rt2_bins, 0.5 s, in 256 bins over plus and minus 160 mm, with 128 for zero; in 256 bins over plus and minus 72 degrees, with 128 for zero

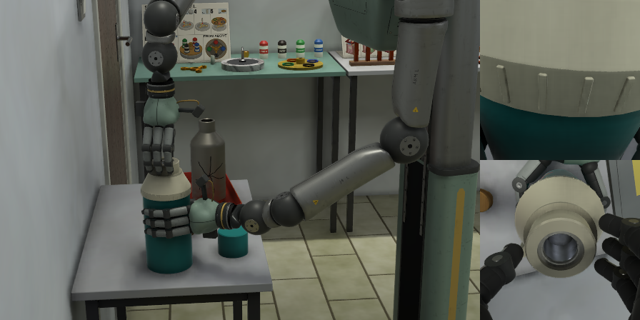R 570 12 255, 0 1 -100, 41 91 1, 73, tips 0 -44 145, 23 43 147, 0 47 147, -23 40 146. L 580 3 125, 80 -59 -9, -60 -80 0, 92, tips 0 56 145, 23 -54 147, 0 -54 146, -23 -55 146. Base. Camera 838 1660 801, -25 -92 -31, -96 26 -2

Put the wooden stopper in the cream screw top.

0 92 116 161 128 128 113 89 128 127 128 128 130 128 128 126 128 128 126 128 128 128 128 128 128 128 100 128 128 128 128 128 128 128 128 128 128 128 128 128 128 128
